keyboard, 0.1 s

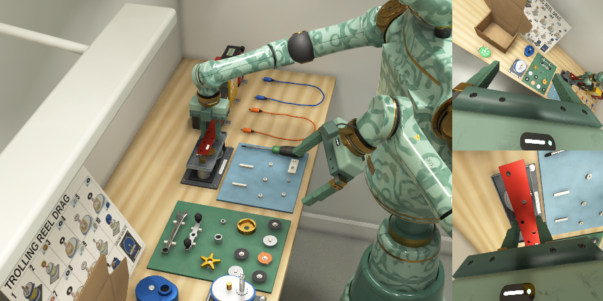R -60 1266 1649, 2 100 -1, 97 -2 -26, 33. L 143 879 1012, -67 73 11, -8 -21 97, 110. Base. Camera 1396, -1 63 78, 100 1 0

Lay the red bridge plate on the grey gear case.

R> a2 f5 x33
